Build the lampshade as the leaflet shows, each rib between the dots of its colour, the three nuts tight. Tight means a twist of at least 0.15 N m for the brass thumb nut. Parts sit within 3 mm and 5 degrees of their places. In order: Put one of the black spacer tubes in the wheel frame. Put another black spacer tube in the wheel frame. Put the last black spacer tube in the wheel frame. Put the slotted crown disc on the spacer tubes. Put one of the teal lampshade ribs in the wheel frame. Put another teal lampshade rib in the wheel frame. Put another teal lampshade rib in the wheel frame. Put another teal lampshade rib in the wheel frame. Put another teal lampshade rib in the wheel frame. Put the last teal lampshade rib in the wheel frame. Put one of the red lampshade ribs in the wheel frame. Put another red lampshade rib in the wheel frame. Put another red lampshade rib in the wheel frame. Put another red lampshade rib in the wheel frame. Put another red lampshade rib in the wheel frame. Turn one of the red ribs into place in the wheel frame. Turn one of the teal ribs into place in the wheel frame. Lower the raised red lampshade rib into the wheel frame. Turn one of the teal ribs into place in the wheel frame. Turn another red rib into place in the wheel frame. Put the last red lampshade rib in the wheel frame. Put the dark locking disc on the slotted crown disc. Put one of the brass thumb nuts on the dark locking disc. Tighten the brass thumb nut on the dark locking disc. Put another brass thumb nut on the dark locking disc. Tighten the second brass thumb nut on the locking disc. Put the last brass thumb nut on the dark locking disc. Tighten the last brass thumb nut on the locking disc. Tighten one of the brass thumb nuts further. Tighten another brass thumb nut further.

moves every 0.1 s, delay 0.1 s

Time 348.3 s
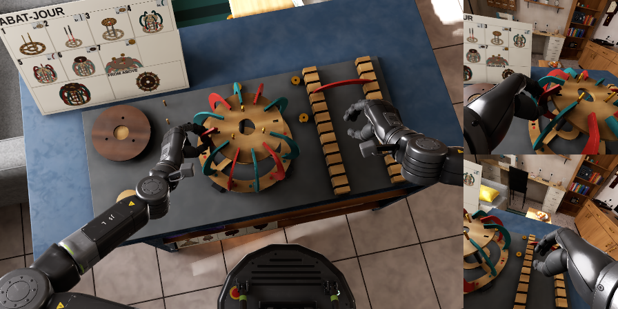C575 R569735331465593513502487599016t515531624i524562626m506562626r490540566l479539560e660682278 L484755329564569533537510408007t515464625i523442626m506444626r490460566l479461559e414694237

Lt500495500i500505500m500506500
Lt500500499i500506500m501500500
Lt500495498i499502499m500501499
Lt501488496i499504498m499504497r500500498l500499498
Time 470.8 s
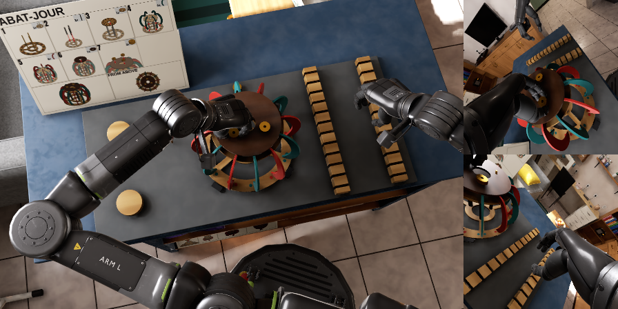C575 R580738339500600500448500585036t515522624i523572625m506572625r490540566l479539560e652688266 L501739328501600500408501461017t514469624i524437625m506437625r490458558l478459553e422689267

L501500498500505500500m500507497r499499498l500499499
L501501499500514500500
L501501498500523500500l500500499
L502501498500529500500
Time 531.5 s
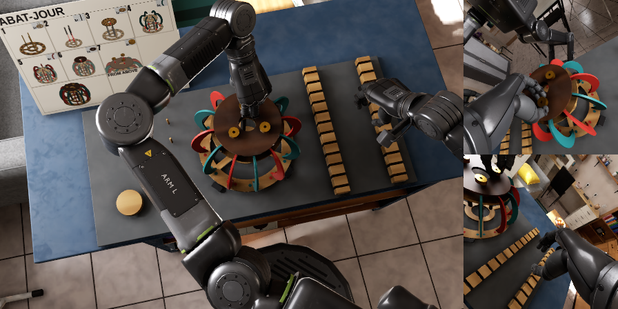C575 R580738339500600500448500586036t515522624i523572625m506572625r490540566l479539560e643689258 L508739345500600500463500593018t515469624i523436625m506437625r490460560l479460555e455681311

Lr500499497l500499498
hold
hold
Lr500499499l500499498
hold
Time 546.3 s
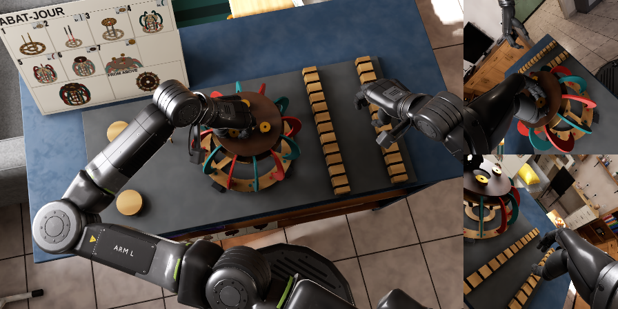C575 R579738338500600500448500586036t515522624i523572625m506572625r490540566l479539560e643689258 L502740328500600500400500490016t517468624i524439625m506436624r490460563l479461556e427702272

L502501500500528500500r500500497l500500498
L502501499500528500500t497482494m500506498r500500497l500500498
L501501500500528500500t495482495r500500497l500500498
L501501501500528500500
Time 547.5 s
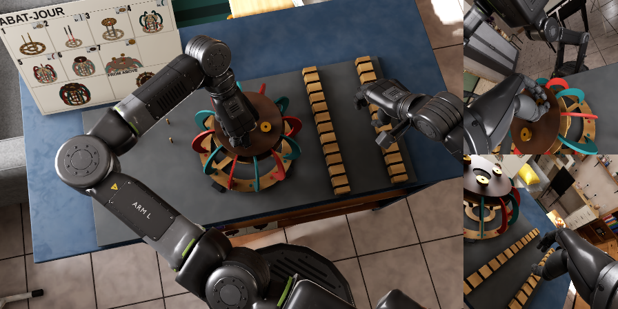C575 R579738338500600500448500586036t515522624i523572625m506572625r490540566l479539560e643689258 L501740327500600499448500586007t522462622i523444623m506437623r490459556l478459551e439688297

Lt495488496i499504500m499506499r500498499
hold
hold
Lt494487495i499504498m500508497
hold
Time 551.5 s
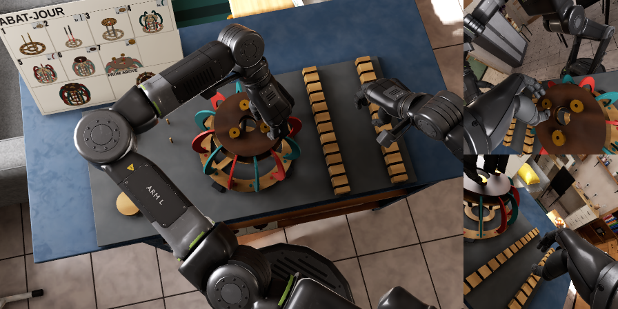C575 R580738339500600500448500586036t515522624i523572625m506572625r490540566l479539560e643689258 L520734331500600500434500575034t515478624i523429625m506429625r490460566l479461560e447683305

hold
L500503499
L500507498
L500509498
L500509498
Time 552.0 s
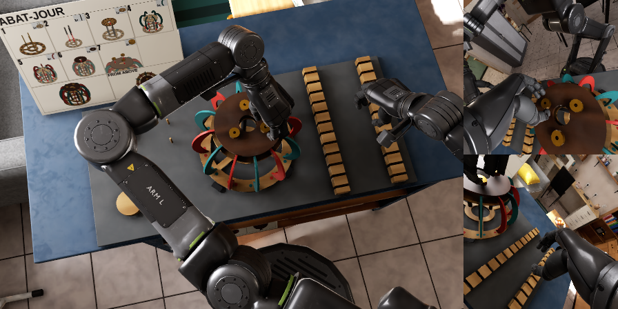C575 R580738339500600500448500586036t515522624i523572625m506572625r490540566l479539560e643689258 L520737331500600500434500575034t515478624i523429625m506429625r490460566l479461560e447683305

L500506498e501498500
L500504498t500498500i500502500m500502500
Lt500495500i500504500m500504500
Lm500504500
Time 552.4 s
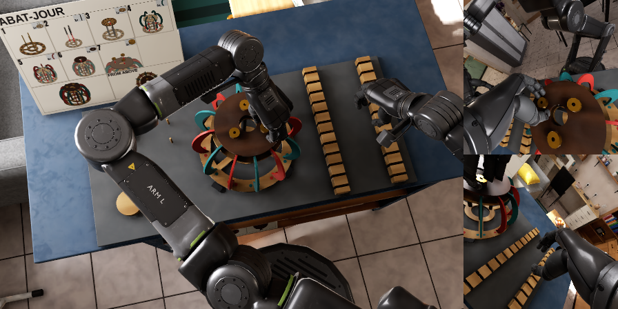C575 R580738339500600500448500586036t515522624i523572625m506572625r490540566l479539560e643689258 L520739331500600500434500575032t515477624i523430625m506430625r490460566l479461560e447683305

L501499499t500496500i500504500m500504500
Lt500496500i500504500m500504500
Lt500496500i500504500m500504500
Lt500495500i500504500m500504500
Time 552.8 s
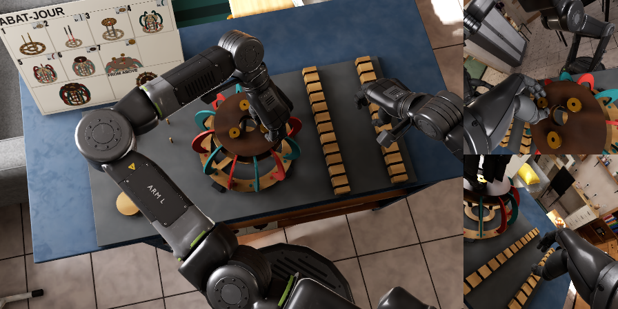C575 R580738339500600500448500586036t515522624i523572625m506572625r490540566l479539560e643689258 L520739331500600500434500575022t515473624i523435625m506435625r490460566l479461560e447683305

Lt500495500i500504500m500502500
L500500498t500499500i500504500m500499500
L500501499500502500500t500495498i500501499m500502499
L500502499500505500500t501487496i499504498m500506497r500500498l500500498
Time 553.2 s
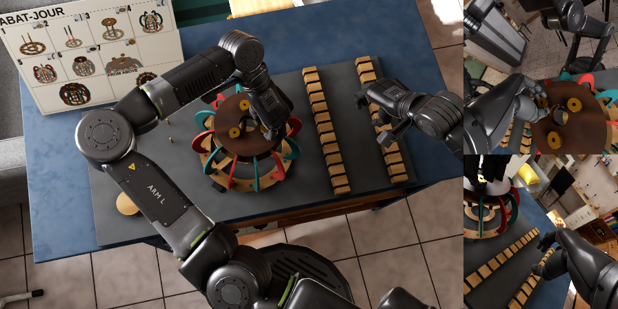C575 R580738339500600500448500586036t515522624i523572625m506572625r490540566l479539560e643689258 L520739331500600501435499576019t515471625i524438625m506436625r490460566l479461560e447683305

L500502499500515500500t501480494i499507498m500509497r500500497
L500501498500524500500t501479494i499509498m499509497r500500497l501500497
L501502498499528500500t500481494i499509497r500500497
L501502498499527500500r500500497l501499498
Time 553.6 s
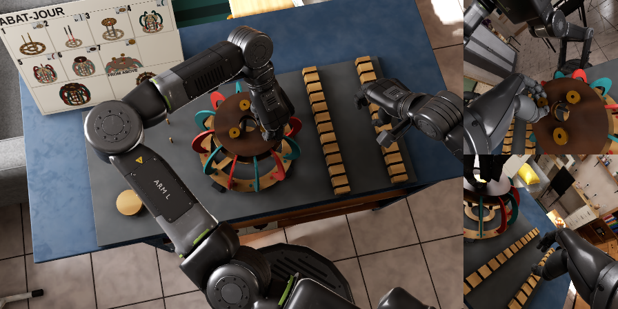C575 R580738339500600500448500586036t515522624i523572625m506572625r490540566l479539560e643689258 L520739331500600500458500591015t518469624i524439625m506438625r490460563l479461557e453681310

L500502498500518500500m500508497r500500497l500500498e513495509
Lt497481493r500500497l500500498
hold
Lt495482494r500499497l500499498
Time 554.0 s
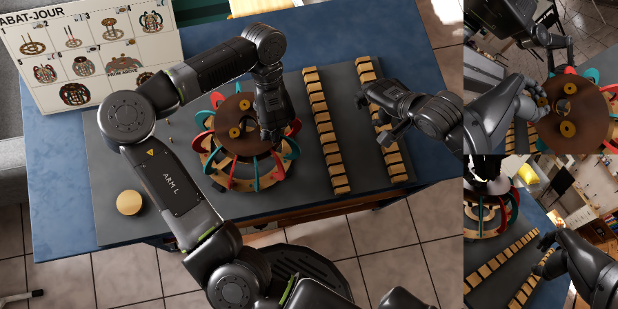C575 R580738339500600500448500586036t515522624i523572625m506572625r490540566l479539560e643689258 L520739331500600501473499596015t519469624i524439625m506439625r490460559l479460554e456679312

hold
hold
L500501498500510500500t495482494r500499499l500499498
L500501498500518500500
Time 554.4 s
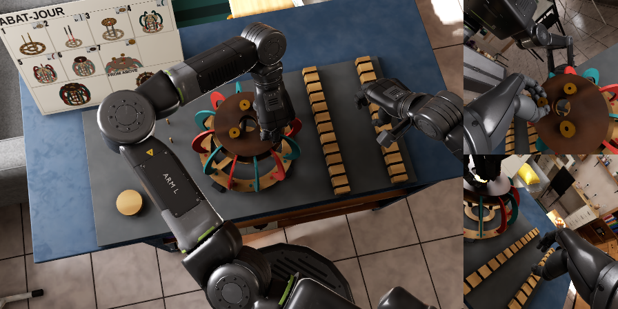C575 R580738339500600500448500586036t515522624i523572625m506572625r490540566l479539560e643689258 L520739331500600501477499597015t518469624i524439625m506438625r490459557l478459552e457679312

L501501498499520500500
L501502498499517500500t495482494r499499499
L501502498500511500500
hold
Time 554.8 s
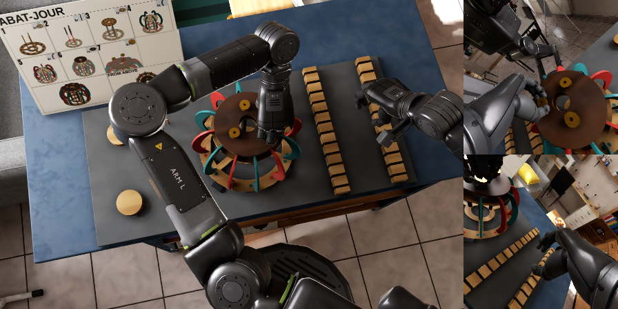C575 R580738339500600500448500586036t515522624i523572625m506572625r490540566l479539560e643689258 L520739331500600501500499600015t518469624i524439625m506438625r490458556l478458551e461678315

Lt493482494r500499500
hold
hold
hold
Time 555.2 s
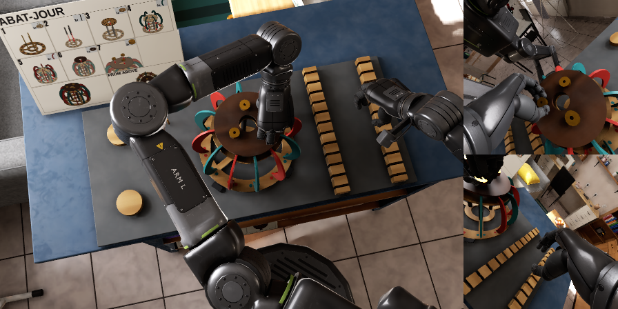C575 R580738339500600500448500586036t515522624i523572625m506572625r490540566l479539560e643689258 L520739331500600501500499600015t518469624i524439625m506438625r490457556l478458551e461678315

L501501498499512500500e508495504
L501501498499523500500
L501501498500526500500
L501502497500523500500
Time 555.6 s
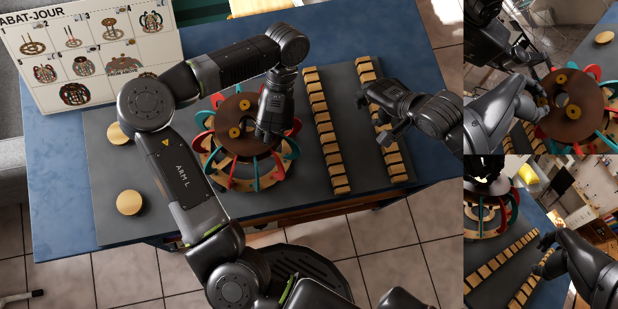C575 R580738339500600500448500586036t515522624i523572625m506572625r490540566l479539560e643689258 L520739331500600501524499597015t517469624i524439625m505438625r490457556l478458551e465677317

L501502497499515500500t492482494
hold
hold
hold
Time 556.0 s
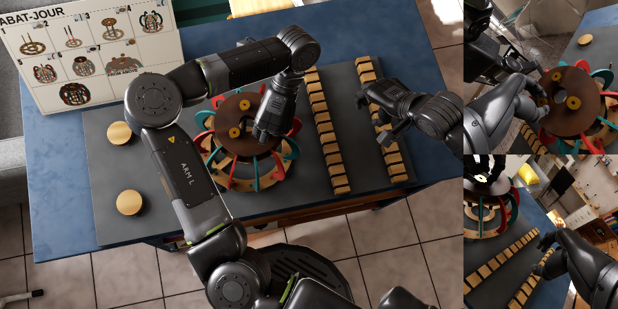C575 R580738339500600500448500586036t515522624i523572625m506572625r490540566l479539560e643689258 L520739331500600501536499593015t517469624i524439625m505438625r490457556l478458551e467676318

hold
L501501497t492484494i499506498m501507497
L501501497500502500500t492486495m501506497
L501501497500507500500t493487496i499505499m501505498
L501501497499512500500t494490497i499503499m500504499
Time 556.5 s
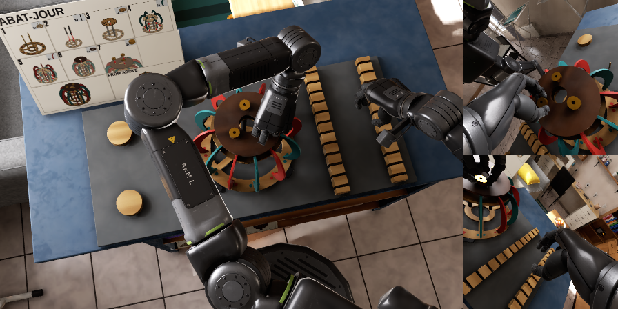C575 R580738339500600500448500586036t515522624i523572625m506572625r490540566l479539560e643689258 L520739331500600501539499592016t517469624i524439625m506438625r490457556l478458551e468676318

L501501497499515500500
L501501497499514500500
L500501497500509501500
hold
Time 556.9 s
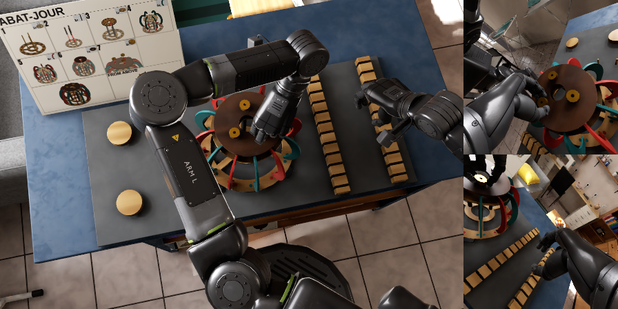C575 R580738339500600500448500586036t515522624i523572625m506572625r490540566l479539560e643689258 L520739331500600501554499584017t518470624i524438625m506438625r490457556l478458551e470676319

L500501497499502500500
hold
hold
hold
L500500497t495492498i499503499m500503499
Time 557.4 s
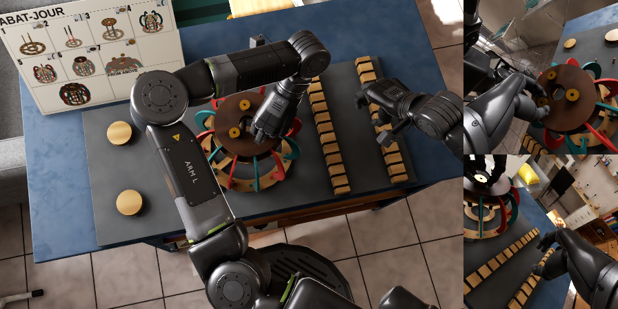C575 R580738339500600500448500586036t515522624i523572625m506572625r490540566l479539560e643689258 L520739331500600500555500584017t518470624i524438625m506438625r490457556l478458551e470676319

Lt498497500i500501500m500501500e501498500
Lt500501500i500499500m500499500
L501499497500499500500t500501500i500498500
L501499498500493500500t499501500i500498500m500498500
L500499498500484500500t499502500i500497500m500497500
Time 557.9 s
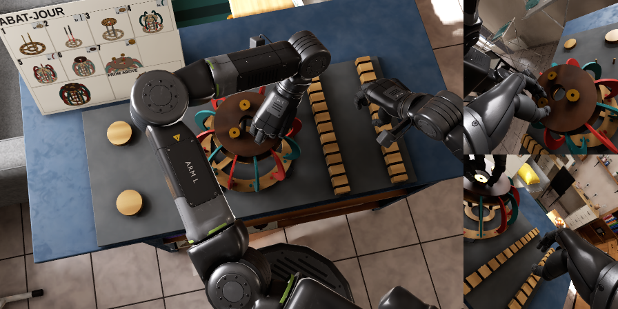C575 R580738339500600500448500586036t515522624i523572625m506572625r490540566l479539560e643689258 L520739331500600501554500584021t519472625i524437625m506437625r490457556l478458551e469676319

L500499498500474500500t498504499i500495500m500494500r500501501l500501501
L500499498500466500500t498505499r500502504e484502492
L500499499500463500500t497503499r500501503l501502505
L500499499500463500500t498501500i500498500m500498500r500501507l501501504
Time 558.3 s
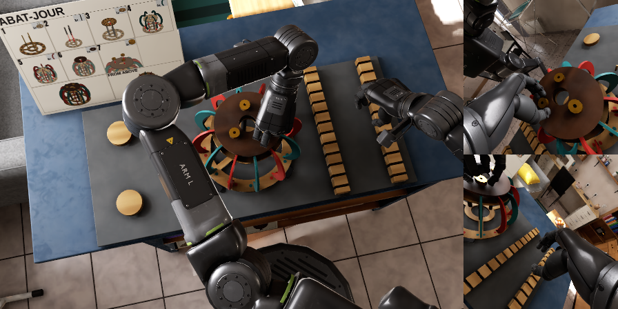C575 R580738339500600500448500586036t515522624i523572625m506572625r490540566l479539560e643689258 L520739331499600500517500599030t517477624i524432625m506431625r490459559l478459552e463677316

L500499499500462499500
L500499499500462499500r500501505l501501503
L500499499500462500500t500499500l500501504
L500499498500462500500t501495499i500501500m500502499r500500501l500500502e474508479
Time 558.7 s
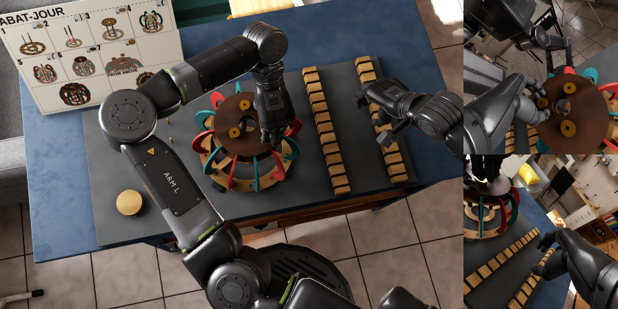C575 R580738339500600500448500586036t515522624i523572625m506572625r490540566l479539560e643689258 L520739331500600500462500593032t515477624i524430625m506430625r490460565l479461557e453681309

L500499498501462500500t501493499i500502500m500503499r500500497l500499498
L501499498501464500500l501499497
L501499499500470499500t500503501i500499501m500498501r500500501l500500502
L500499499500478499500r500500502l500500502
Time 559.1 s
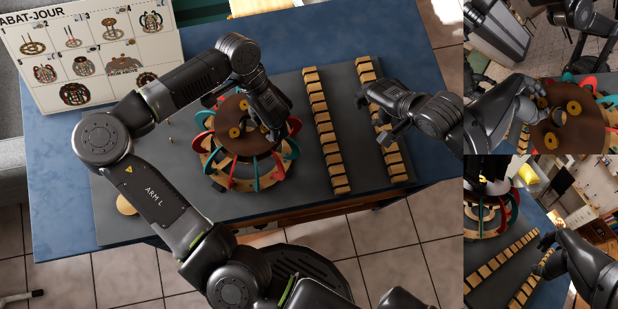C575 R580738339500600500448500586036t515522624i523572625m506572625r490540566l479539560e643689258 L520739331499600500424499565024t516471623i524432625m506433624r490460563l479460556e444684302

L500499499500488500500t499505501r500500502
Lt500502500i500498500r500500501l500500501
hold
Li500498500
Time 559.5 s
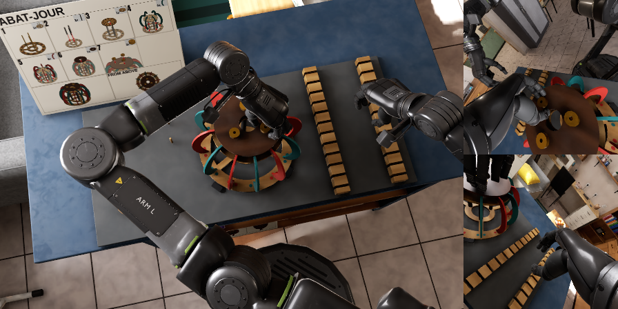C575 R580738339500600500448500586036t515522624i523572625m506572625r490540566l479539560e643689258 L520739331500600500412500548031t515476624i524431625m506430625r490460566l478461559e441687298

L501499498
Ll501500500
Lt500498500i500502500m500503500
Lt500496500i500505500m500505500
hold
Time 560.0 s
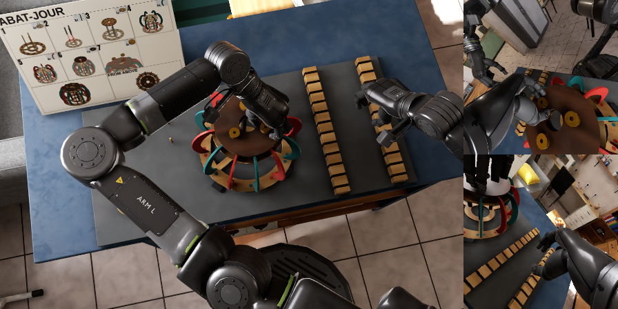C575 R580738339500600500448500586036t515522624i523572625m506572625r490540566l479539560e643689258 L520739331500600500412500548027t515474624i524432625m506433625r490460566l479461559e441687298

L500499498t500497500i500505500m500505500
Lt500497500i500505500m500505500
Lt500497500i500505500m500505500
Lt500501500i500506500m501500500
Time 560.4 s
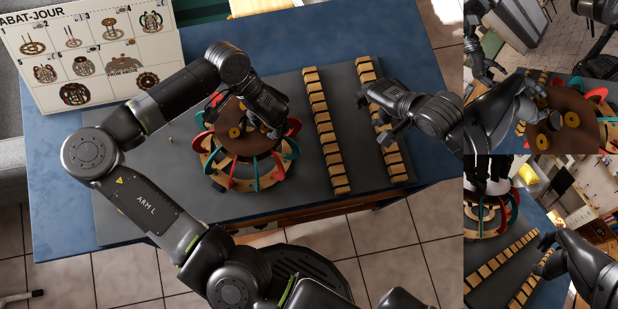C575 R580738339500600500448500586036t515522624i523572625m506572625r490540566l479539560e643689258 L520739331500600500412500548020t515472624i524437626m506437626r490460566l479461559e441687298

Lt500499500i500501500m500501500
Lt501491498i499504498m500505498r500500499l500500499
Lt501483495i498507497m499509496r500500497l500500497
Lt501486496m500508497
Li499506498r500500497l501500497
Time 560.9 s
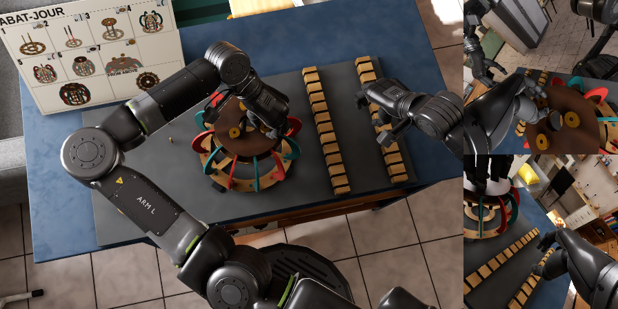C575 R580738339500600500448500586036t515522624i523572625m506572625r490540566l479539560e643689258 L520739331500600500412500548017t515470624i524439625m506438625r490460564l479461557e441687298

Lr500500497
Lr500500497l501499498
Lr500500497l500500498
hold
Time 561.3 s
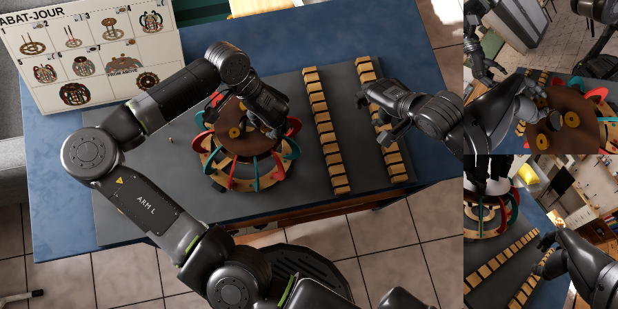C575 R580738339500600500448500586036t515522624i523572625m506572625r490540566l479539560e643689258 L520739331500600500412500548017t515470624i524439625m506438625r490460560l479460554e441687298

L500500498r500499497l500500498
L500501498500502500500
L500501499500505500500t501486496i499507498l500499498
L500501499500513500500t501484496m499508497r499499499
L500501498500521500500t501482494i498508497m499509496l500499499
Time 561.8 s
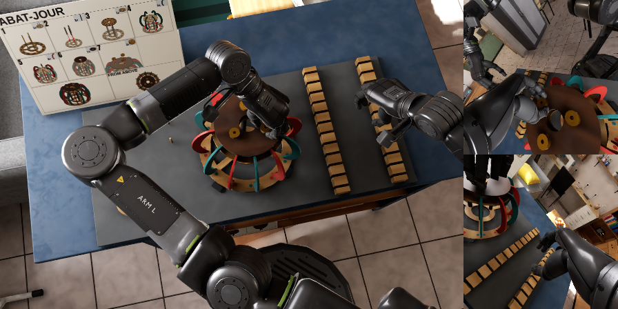C575 R580738339500600500448500586036t515522624i523572625m506572625r490540566l479539560e643689258 L520739331500600500417500555017t516470624i524439625m506438625r490459557l479460552e442686300

L500501498500525501500t501482494i498509497m500510496r500499499l500499499
L501501498500526501500r500499499e518489517
L500501498500526500500t498483494r500498499
L499501498500526500500
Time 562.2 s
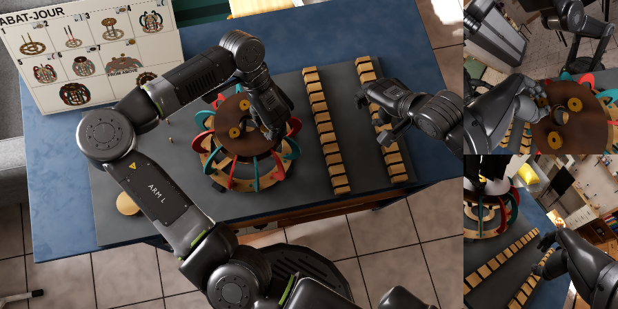C575 R580738339500600500448500586036t515522624i523572625m506572625r490540566l479539560e643689258 L520739331500600500441500581015t520469624i524439625m506440625r490458556l478459551e449682306

L499501497500526500500t494483494m500507497
L499501498500524501500e518492513
L499501498500516501500
Lt492483494
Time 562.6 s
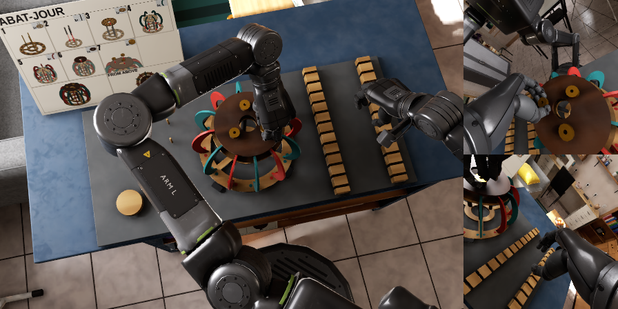C575 R580738339500600499448500586036t515522624i523572625m506572625r490540566l479539560e643689258 L520740331500600500468500595015t520469624i523439625m505440625r490457556l478459551e455679311

L499501498500502500500
hold
Lt491483494i499508498
hold
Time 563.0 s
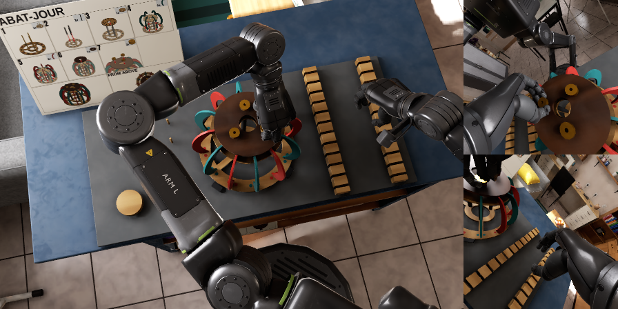C575 R580738339500600500448500586036t515522624i523572625m506572625r490540566l479539560e643689258 L520740331500600500469500595015t519470624i523440625m505440625r490457556l478459551e456679311

hold
hold
hold
L499500498t495489497i499505499m501504499
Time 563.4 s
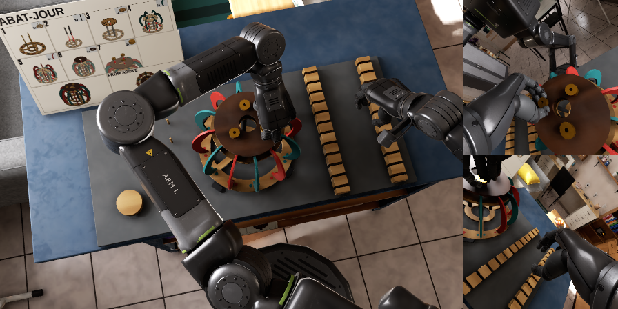C575 R580738339500600500448500586036t515522624i523572625m506572625r490540566l479539560e643689258 L520739331500600500469500595015t517470624i524440625m505440625r490457556l478459551e456679311

L499499498t499498500i500501500m500501500
Lt500501500i500499500m500499500
L500498498t500501500i500498500
L500491498t500501499i500498499m500498499
L500483498t500502500i500497500
